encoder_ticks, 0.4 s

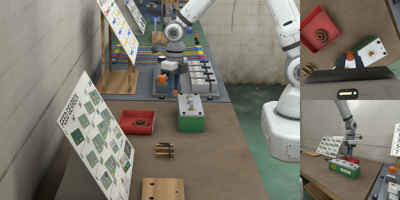R joints 9 20 120 -1 39 19, 494 -66 111, 0 -1 -100, -46 -89 0, 27. Torso joints 525. Base. Camera 408 1660 672, 9 -94 -33, -99 -10 1
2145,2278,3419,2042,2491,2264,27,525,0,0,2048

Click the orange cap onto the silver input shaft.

2074,2193,3535,2044,2465,2224,1,525,0,0,2048
